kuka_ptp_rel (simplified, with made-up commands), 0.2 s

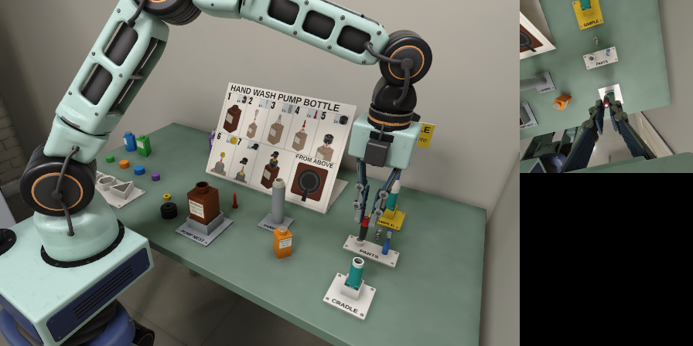R joints 37 33 -32 81 18 71 -72, 317 -462 183, 0 1 -100, 1 -100 -1, 12. Torso joints 386. Base. Camera -203 -555 563, 73 46 -51, 54 -84 0

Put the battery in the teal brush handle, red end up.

PTP_REL {A1 1.64, A2 -0.63, A3 -0.15, A4 2.41, A5 -0.19, A6 -1.65, A7 -2.40}
GRIP(0.2)
